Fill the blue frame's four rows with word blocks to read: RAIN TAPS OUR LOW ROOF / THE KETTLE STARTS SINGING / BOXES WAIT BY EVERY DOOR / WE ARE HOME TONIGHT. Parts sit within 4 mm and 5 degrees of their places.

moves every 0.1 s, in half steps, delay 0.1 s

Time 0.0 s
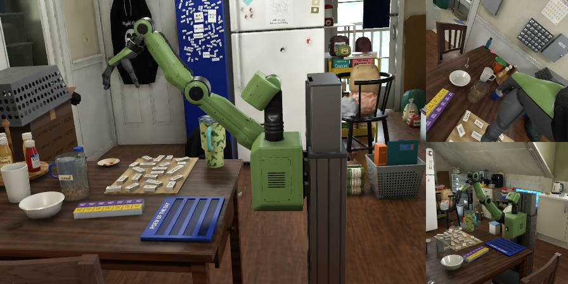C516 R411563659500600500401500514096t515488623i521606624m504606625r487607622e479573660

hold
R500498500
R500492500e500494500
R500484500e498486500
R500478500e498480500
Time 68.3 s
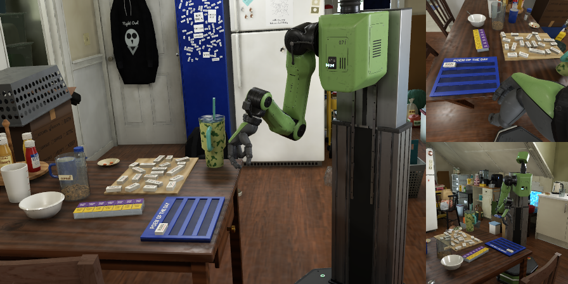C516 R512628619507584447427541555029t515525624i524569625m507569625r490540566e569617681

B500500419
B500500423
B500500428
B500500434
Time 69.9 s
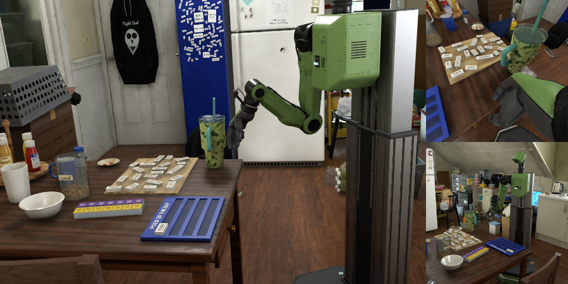C516 R505628660486584448454541579029t515525624i524569625m507569625r490540566e575617692

B559504569
R499500496 B563504574
B564504575
B562504573
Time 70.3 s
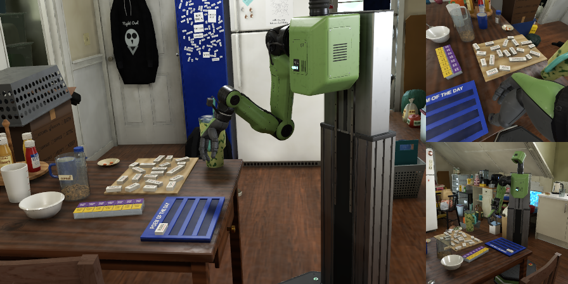C516 R483628633495584446441541569029t515525624i524569625m507569625r490540566e551617679

B557504568
B550503559
B540502546
B527501531
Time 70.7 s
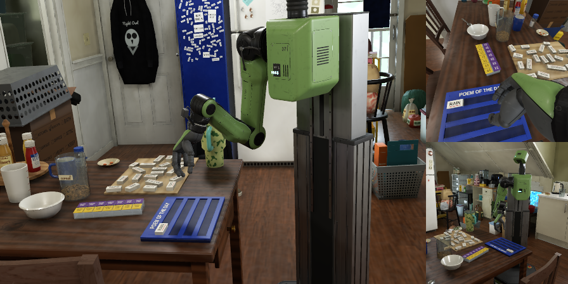C516 R463628595507584447428541555029t515525624i524569625m507569625r490540566e518617653

R504498504 B513501515
hold
hold
hold
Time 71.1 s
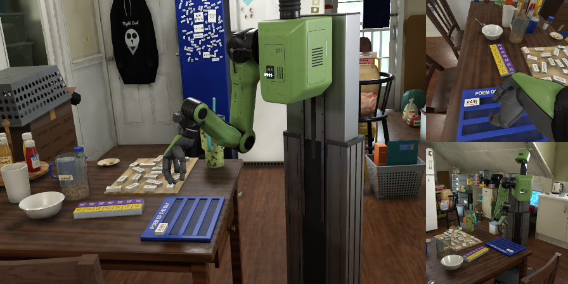C516 R461628587509585447425541553029t515525624i524569625m507569625r490540566e515617649

hold
R477514506508504499500t500498500i500501500m500502500 B500500500
R457528517514508497500
R433540529522512498500i500501500
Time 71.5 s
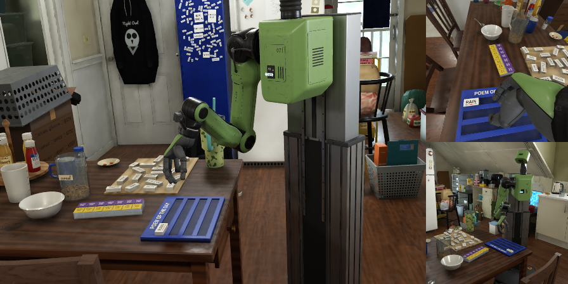C516 R460629588509585448426540554030t515524624i524569625m507569625r490540566e514617650

R417546537526516496500
R406542547526520496500
R405536553526520498500
R409528561526522498500
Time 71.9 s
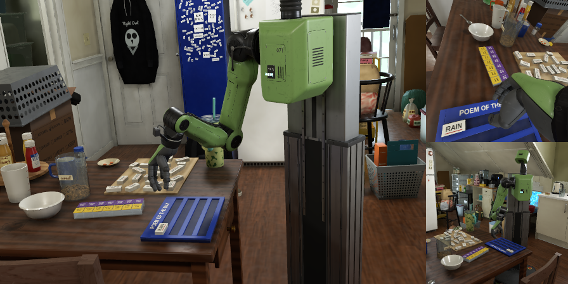C516 R444638596507592463433532567033t515523624i524570625m507571625r490540566e501614650

R410522567524524498500
R412516571524524500500
R414512575522526500500
R417506580520526500500
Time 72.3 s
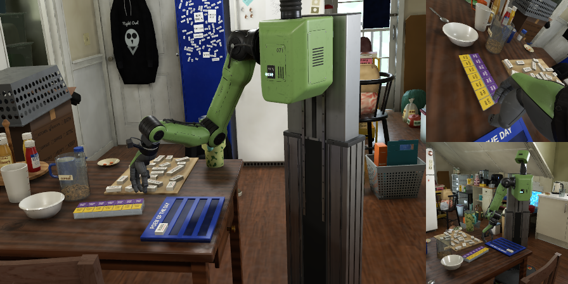C516 R425644609504598478446520582033t515523624i524570625m507571625r490540566e488609651

R423502584520528500500
R429498589518528501500
R432496593518530501500
R436494597516532501500
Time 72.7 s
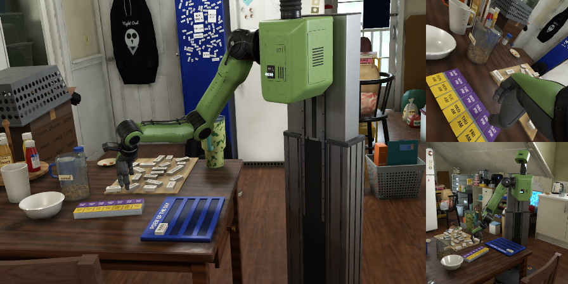C516 R409645626501600492463508593033t515523624i524570625m507571625r490540566e476602652

R442494602516532499500
R451500604514532501500
R462508601512532501500
R475522580508524501500
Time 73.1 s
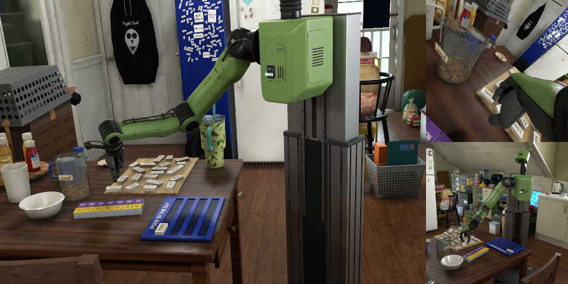C516 R397644647501600502485498599033t515523624i524570625m507571625r490540566e467594654

R488532553502516500500
R498526524
R502508506500502502500
hold
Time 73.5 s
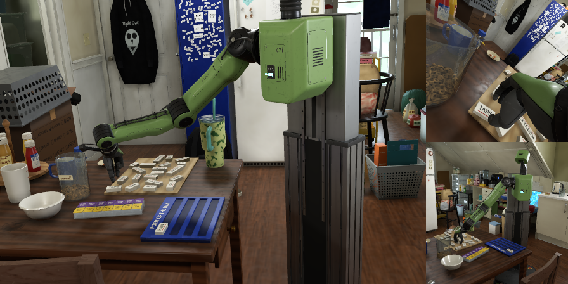C516 R393649659502600505498495600033t515523624i524570625m507571625r490540566e463591653

hold
hold
R500500500
R500500502500500500500
hold
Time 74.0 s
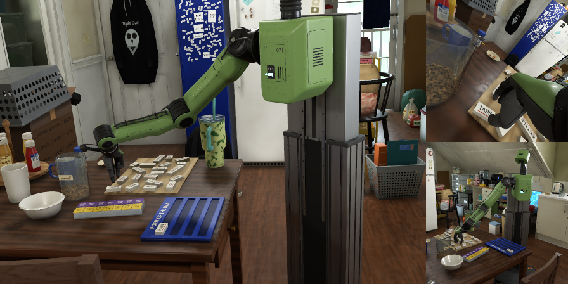C516 R393649659501600505498495600033t515523624i524570625m507571625r490540566e464591653

hold
hold
R494516502498500502500
R488532503494502502500
R490538501494502500500
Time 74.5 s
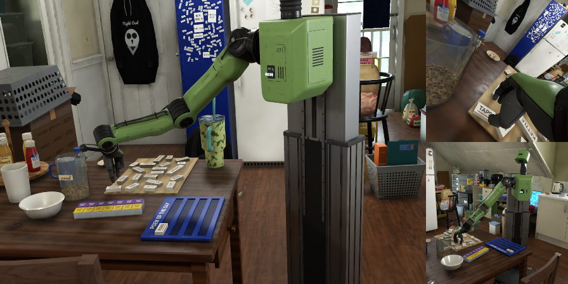C516 R393650659500600505498495600033t515523624i524570625m507571625r490540566e463591653

R496532500496500500500
R500526500496500502500
R502520500
R500514500
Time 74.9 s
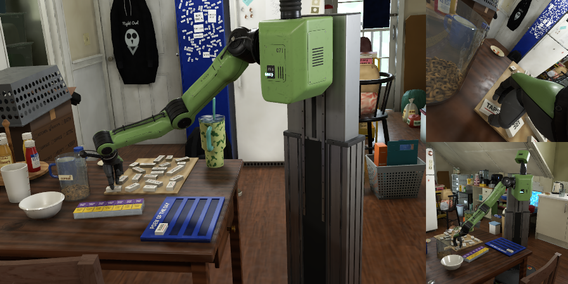C516 R391657660500600501499499600033t515523624i524570625m507571625r490540566e462591650

R500510500
hold
hold
hold
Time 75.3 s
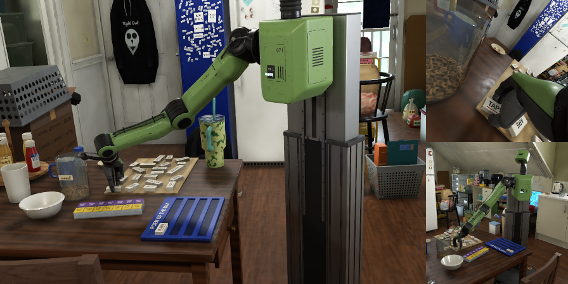C516 R391660659500600500499500600033t515523624i524570625m507571625r490540566e462591649

hold
Rt500504500i500496500m500496500
Rt500505500i500495500m500495500
Ri500495500m500495500
Rt500504500i500495500m500495500
Rt500499500i500497500m500495500
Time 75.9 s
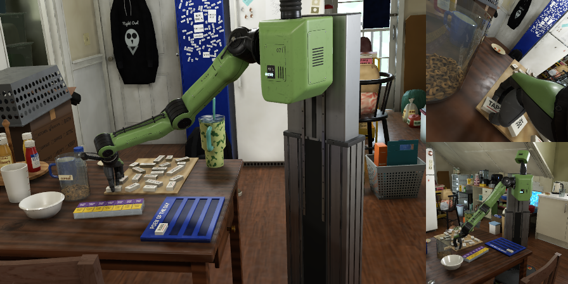C516 R391660659500600500499500600025t515527624i524566626m507566625r490540566e462591649

Rt500502499m500499499
Rt501508498i499497499m499498498r500500498
Rt501514497i499495498m499496498r500500497
Rt501514497
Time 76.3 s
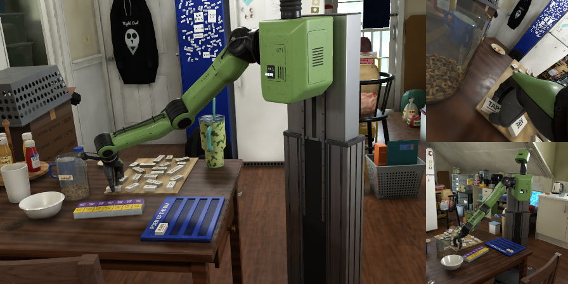C516 R391660660500600500499500600023t515527624i524564626m506565625r490540565e462591649

R500496498i499494498m500494498r500500497
R500488498i499493498r500500497
R500478500502500500500
R500468500504500498500r500501497
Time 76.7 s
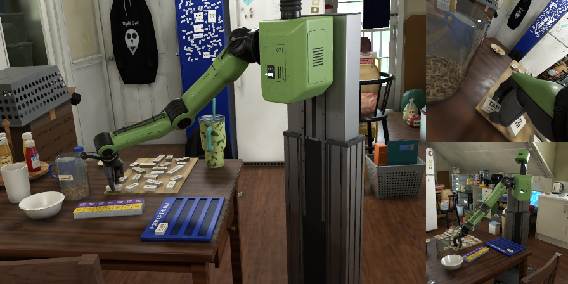C516 R391657659500600501499499600022t515528624i524564625m506565625r490540561e462591650

R500458500504500498500
R500446494506498498500
R496430474502492498500r500501498
R492418449498484496500
